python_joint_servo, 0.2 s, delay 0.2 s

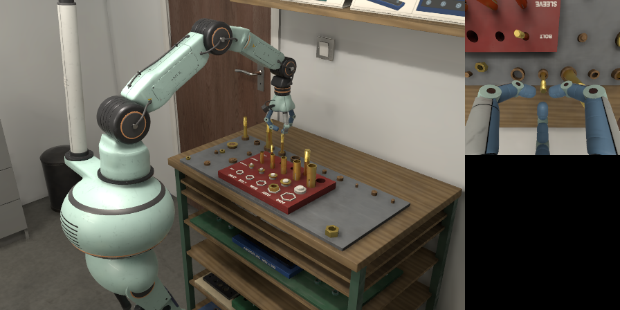R joints 1 50 68 0 57 -62, 627 -17 935, 0 0 -100, 50 87 0, 24, tips 0 -20 133, 17 10 133, -17 10 133. Torso joints 310. Base. Camera -628 -1214 1681, 58 69 -44, 76 -65 -3
arm.servo_j([0.026, 0.867, 1.189, 0.000, 0.994, -1.077])
arm.gripper.move(0.024)
arm.move_thumb(0.000, -0.020, 0.133)
arm.move_index(0.017, 0.010, 0.133)
arm.move_middle(-0.017, 0.010, 0.133)
torso.move(0.310)
base.move(0.000, 0.000, 0.000)

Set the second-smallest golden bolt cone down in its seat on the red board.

arm.servo_j([0.025, 0.887, 1.175, 0.002, 0.982, -1.076])
